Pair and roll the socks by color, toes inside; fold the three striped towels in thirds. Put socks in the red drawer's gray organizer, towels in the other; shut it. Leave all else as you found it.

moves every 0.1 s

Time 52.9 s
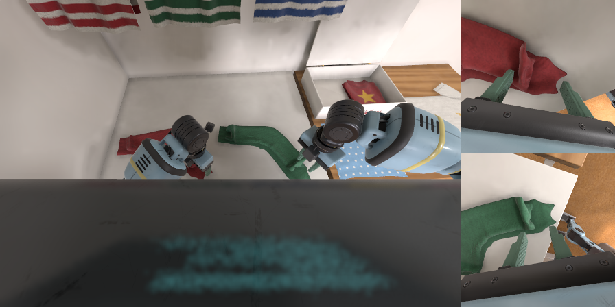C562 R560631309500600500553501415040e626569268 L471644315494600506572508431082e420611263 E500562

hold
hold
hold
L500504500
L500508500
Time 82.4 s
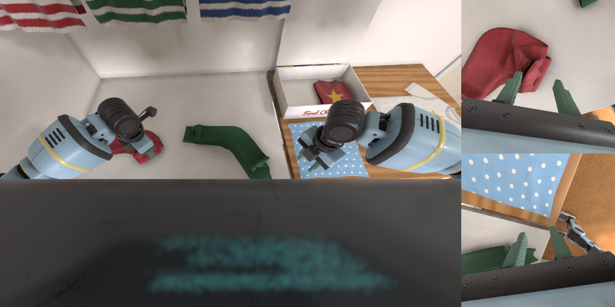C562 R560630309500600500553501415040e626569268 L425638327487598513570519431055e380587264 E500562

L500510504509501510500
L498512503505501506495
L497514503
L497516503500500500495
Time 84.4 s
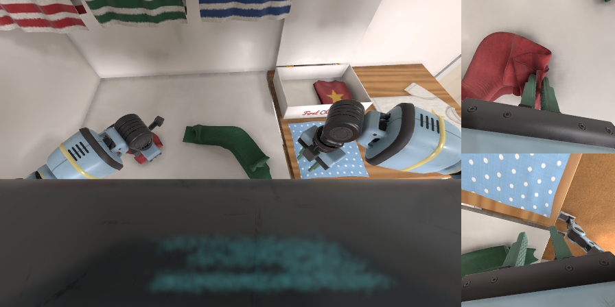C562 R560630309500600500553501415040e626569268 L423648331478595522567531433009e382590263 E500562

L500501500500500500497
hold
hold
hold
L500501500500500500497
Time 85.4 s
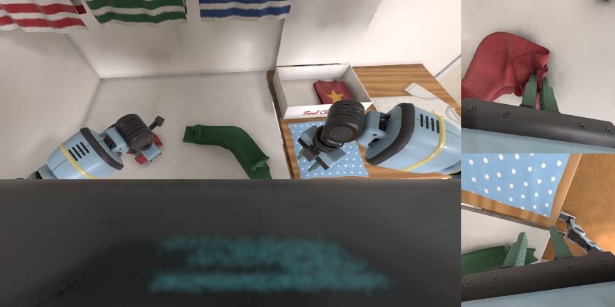C562 R560630309500600500553501415040e626569268 L423648331478595522567531433007e382590263 E500562

hold
hold
L508498496499499499500
L517495493498498497500
L521493492497498497500
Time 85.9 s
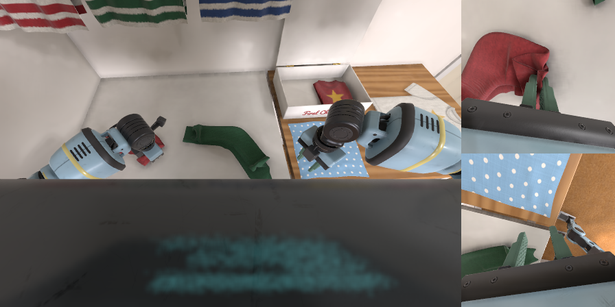C562 R560630309500600500553501415040e626569268 L426647329479596521569529433007e384591264 E500562

L522493492497497497500
L523493492497496496500
L524494492496495495500
L525494492495495494500
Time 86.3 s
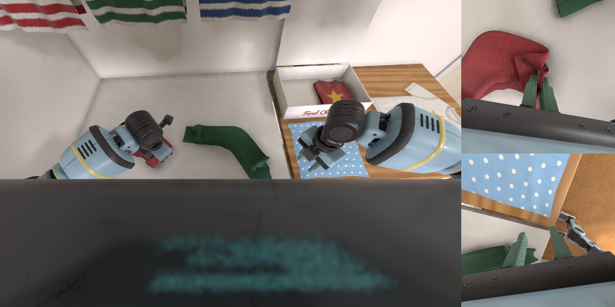C562 R560630309500600501553501415040e626569268 L436644325484598515574522436007e388594266 E500562

L526495492495495494500
L525495493495494494500
L523495493495495494500
L515497495497497496500
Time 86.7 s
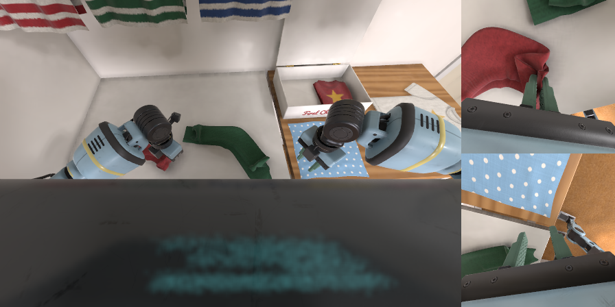C562 R560630309500600501553501415040e626569268 L445642322491599507579512440007e394597268 E500562

L505499498
hold
hold
hold
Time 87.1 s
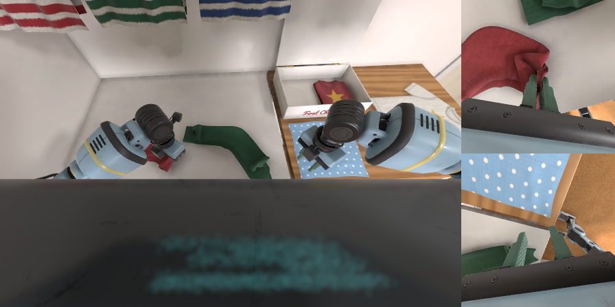C562 R560630309500600500553501415040e626569268 L448642321493600505581509441007e395597268 E500562

hold
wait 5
L497496501497498495500
L494493503494497490500
L493492504492497488500
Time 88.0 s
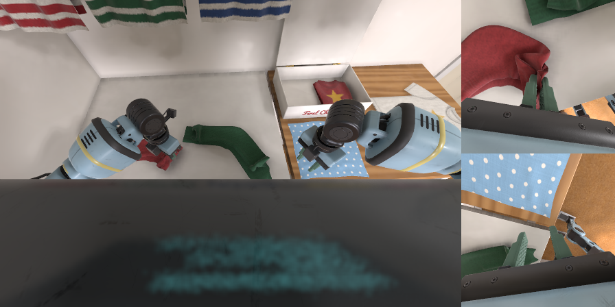C562 R560630309500600501553501415040e626569268 L446640322502600500582498443007e393597268 E500562

L493492503492497489500
L493491503493497489500
L493492503493497489500
L491496504493496488500
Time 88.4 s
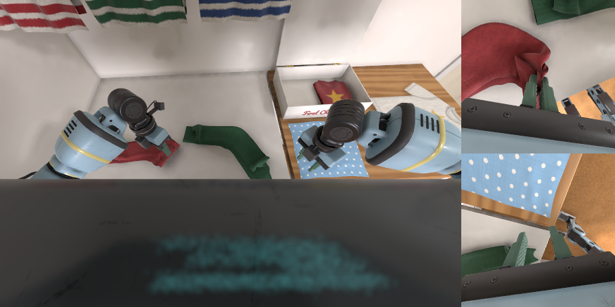C562 R560630309500600501553501415040e626569268 L443636324518598489583479448007e391595267 E500562

L489499504493495487500
L488501504493494486500
L488500504493494486500
L489500505493495486500
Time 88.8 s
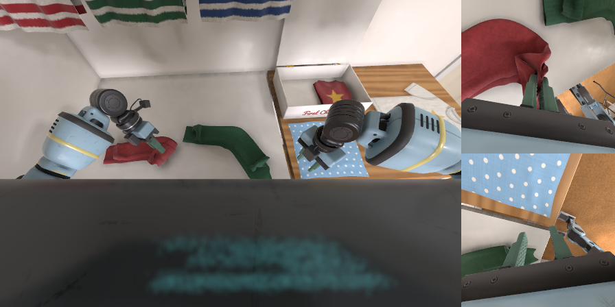C562 R560630309500600501553501415040e626569268 L438636326539590481580457459006e389595265 E500562

L488501505493495487500
L488504504494494488500
L487508504495494489500
L486510504495494489500
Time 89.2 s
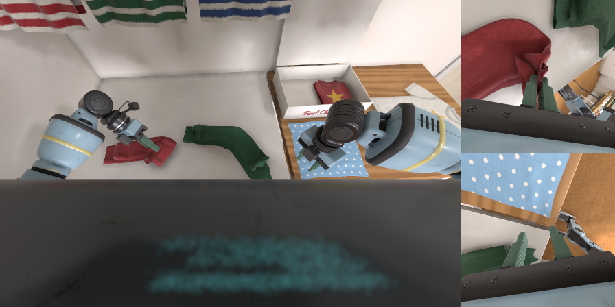C562 R560630309500600501553501415040e626569268 L433638328556579477573439470006e388595265 E500562

L487510504496495490505
L490512503498497494500
L494513503
L497508502
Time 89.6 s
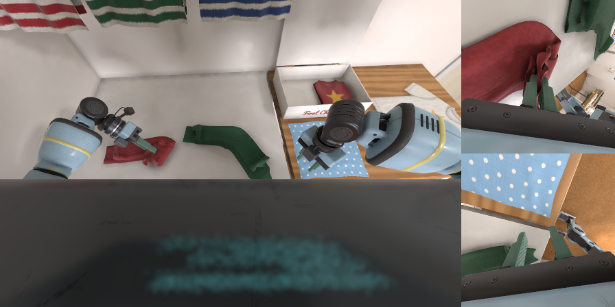C562 R560630309500600501553501415040e626569268 L429643329563574477570433474006e390596265 E500562

hold
hold
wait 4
L503498499500500500540
L506495498500500500540
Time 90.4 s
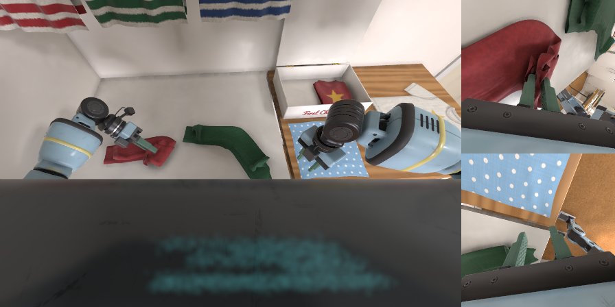C562 R560630309500600500553501415040e626569268 L430643329563575477570433474019e390596265 E500562

L508493498500500500540
L507493498500500500534
L507493498
L507494497
